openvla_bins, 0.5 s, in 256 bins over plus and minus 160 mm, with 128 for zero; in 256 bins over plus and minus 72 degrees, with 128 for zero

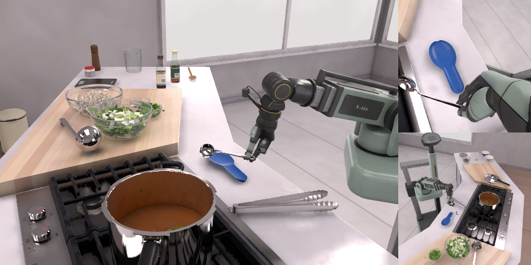R 154 74 1124, -44 89 -10, 30 25 92, 0, tips 16 42 124, 26 53 125, 5 53 125, -10 44 56. Camera 637, 1 -91 -41

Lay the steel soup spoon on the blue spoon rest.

117 130 155 113 156 137 0 128 128 128 128 128 128 128 128 128 128 128 128
